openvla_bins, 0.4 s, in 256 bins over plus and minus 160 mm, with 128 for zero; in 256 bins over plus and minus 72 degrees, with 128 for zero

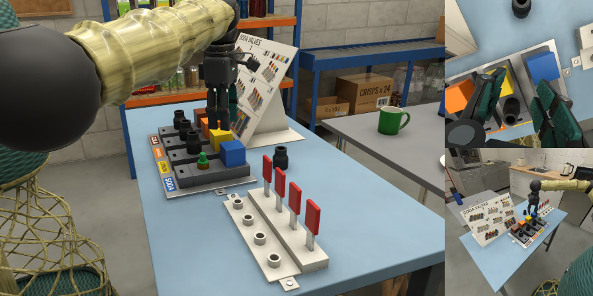R 2 -71 803, 4 90 42, -33 41 -85, 48. Base. Camera 405, -4 -91 -42

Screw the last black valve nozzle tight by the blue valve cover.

165 135 124 125 64 98 121 128 128 128
